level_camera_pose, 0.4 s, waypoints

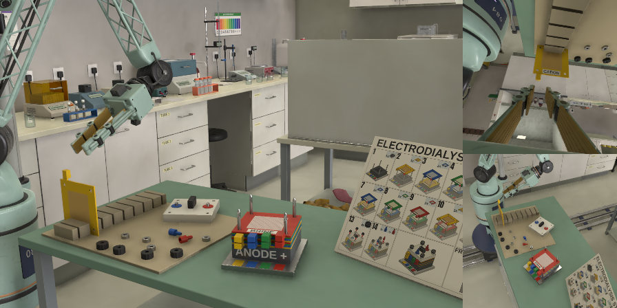R -412 316 1468, -50 48 -73, 82 -1 -57, 32. Base. Camera 1397, -1 23 97, 100 3 0
R397579617450548427582499443032 B500500500

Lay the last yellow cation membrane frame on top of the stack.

R393585615448547429581500441032
